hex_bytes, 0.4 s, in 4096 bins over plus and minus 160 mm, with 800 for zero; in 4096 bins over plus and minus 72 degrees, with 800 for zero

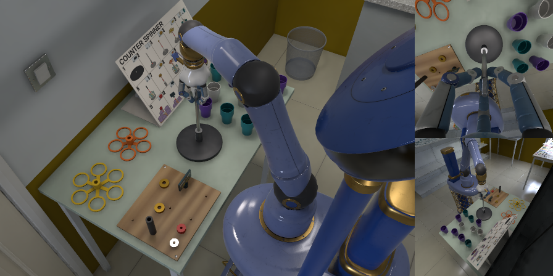R -58 913 863, 0 100 1, 98 0 20, 11, tips 0 -13 147, 12 7 148, -12 7 146. Base. Camera 1156, -2 79 61, 100 2 0

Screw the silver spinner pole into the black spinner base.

7FE8077FD8057FE247DB78007D07F982D81F7F57E28177FF800800800
